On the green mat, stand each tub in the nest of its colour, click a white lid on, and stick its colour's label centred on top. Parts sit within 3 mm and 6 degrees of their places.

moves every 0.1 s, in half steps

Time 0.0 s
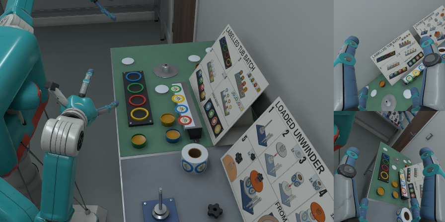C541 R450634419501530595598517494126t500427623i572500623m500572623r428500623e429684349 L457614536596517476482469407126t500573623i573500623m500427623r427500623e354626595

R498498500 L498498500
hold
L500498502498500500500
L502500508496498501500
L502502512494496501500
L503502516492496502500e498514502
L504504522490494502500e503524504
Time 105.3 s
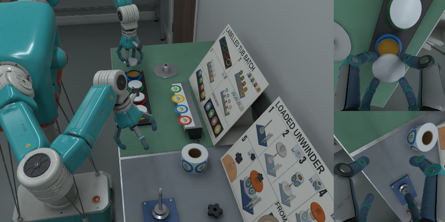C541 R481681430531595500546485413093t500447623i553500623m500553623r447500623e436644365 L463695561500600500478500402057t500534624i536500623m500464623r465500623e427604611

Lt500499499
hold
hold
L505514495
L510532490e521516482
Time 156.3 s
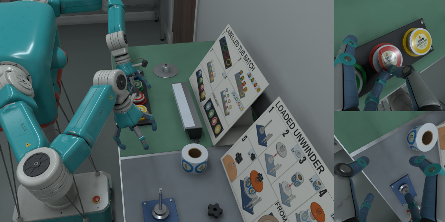C541 R481681430531595500546485412093t500447623i553500623m500553623r447500623e436644365 L468706519526590466546457422000t500504622i575500622m500493623r425500621e439644606

L500498492531500523500t500502500i503500499r497500499
L501498494531500523500
L501498494530500521500i502500499m500499500
L501498494528498521500
L501498494528498521500m500499500
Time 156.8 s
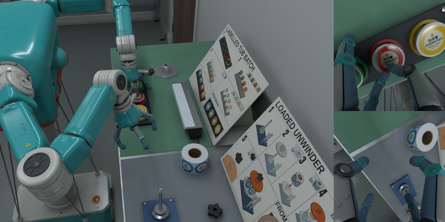C541 R481681430531595500546485412093t500447623i553500623m500553623r447500623e436644365 L469706518506600493553491415002t500506622i578500621m500492622r422500621e446638589

L499498496526500519500
L499500496521500516500t500504500i504500498m500496500r497500498
L498502500512500508500t500506501i511500494m500495500r490500494
L497502505504500501500t500509502i511500493m500493501r487500492
L495500507t500512503i509500494m500492501r488500492
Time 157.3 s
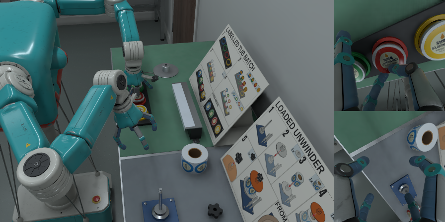C541 R481681430531595500546485412093t500447623i553500623m500553623r447500623e436644365 L469706518495599509553510416006t500508620i587500616m500488622r414500616e448637579

L493500507t500514504i505500496m500491501r491500493
L493500507t500516504i505500496m500489501r494500495
L495500505t500517503m500495500
L496502503t500516503
L497500505t500514503i504500497
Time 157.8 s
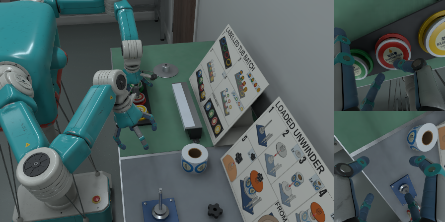C541 R481681430531595500546485412093t500447623i553500623m500553623r447500623e436644365 L468706519495599509553511416028t500520621i589500614m500479623r405500609e447637581

L496496509t500512504m500501500r499500499
L494490513
L494492520t500507503i503500497
L492498524t500502501i503500497
L495504517t500494500i503500497
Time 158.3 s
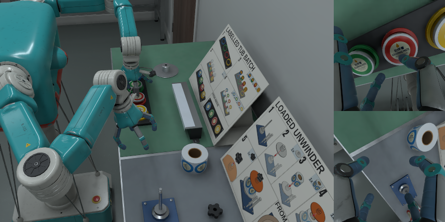C541 R481681430531595500546485412093t500447623i553500623m500553623r447500623e436644365 L466705523495599509553510416038t500531625i592500612m500480623r404500608e447635585

L497510505t500491499i506500495
Lt500490499r500500501
Lt500491498i503500497
Lt500493498i502500498r500500501
Lt500495499
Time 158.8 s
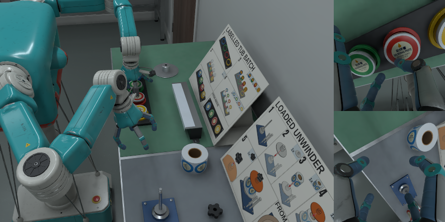C541 R481681430531595500546485412093t500447623i553500623m500553623r447500623e436644365 L466705524495600508553510416027t500520623i594500610m500480623r404500608e446636586

L498502502t500502500i503500497m500495500
L499486504500500500500t500514501m500487500r499500499
L495464507499500494500t500521500m500484500
L491442516493500485500t500516500i502500498
L483430528489500476500t500507500
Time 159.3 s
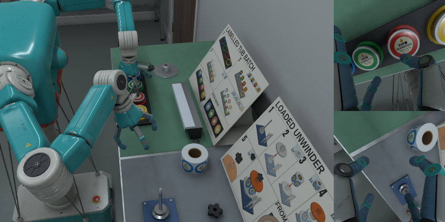C541 R481681430531595500546485412093t500447623i553500623m500553623r447500623e436644365 L465699526500600506553505416056t500536623i594500610m500467623r405500610e445632590

L479428539486500472500
L478432543486502470500
L476436543486502470500
L476440543487500474500
L479450539490500480500i502500498
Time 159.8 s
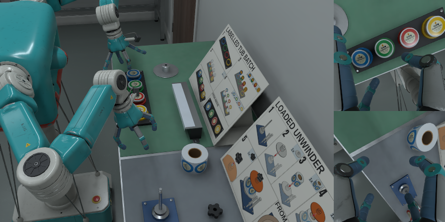C541 R481681430531595500546485412093t500447623i553500623m500553623r447500623e436644365 L460681537527596493550480416060t500537623i594500611m500464623r405500610e434620611

L485464527493500487500
L492480514
Li502500498
hold
hold
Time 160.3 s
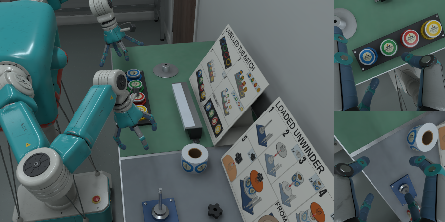C541 R481681430531595500546485412093t500447623i553500623m500553623r447500623e436644365 L458676540533594490549475417060t500537623i592500612m500463623r405500610e429618616

L498498500i502500498
hold
Li502500498
Li502500498
hold
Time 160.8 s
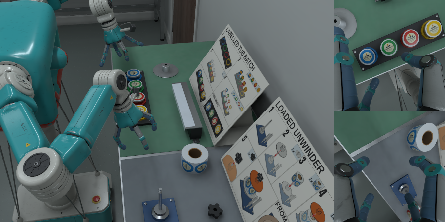C541 R481681430531595500546485412093t500447623i553500623m500553623r447500623e436644365 L458676540533594491549475417060t500537623i591500613m500463623r405500610e429618616

hold
hold
hold
hold
hold
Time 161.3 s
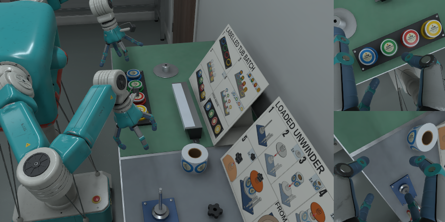C541 R481681430531595500546485412093t500447623i553500623m500553623r447500623e436644365 L458676540533594491549475417060t500537623i590500614m500463623r405500610e429618616

done
